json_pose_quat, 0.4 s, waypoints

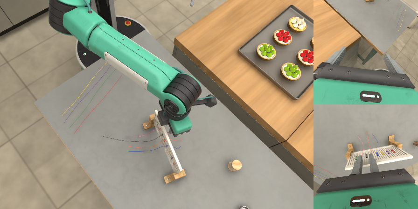R 800 -395 153, 5 -4 -100, 91 -41 6, 20. L 451 27 135, 39 -65 -65, -84 -55 4, 110. Camera 883 -610 828, -22 32 -92, 71 70 7
{"right": {"position": [0.800, -0.395, 0.153], "rotation": [0.028, 0.839, 0.544, 0.009], "gripper": 0.020}, "left": {"position": [0.451, 0.027, 0.135], "rotation": [0.214, 0.803, -0.426, 0.357], "gripper": 0.110}}

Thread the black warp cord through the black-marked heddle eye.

{"right": {"position": [0.800, -0.400, 0.107], "rotation": [0.028, 0.838, 0.545, 0.009]}, "left": {"position": [0.451, 0.026, 0.135]}}
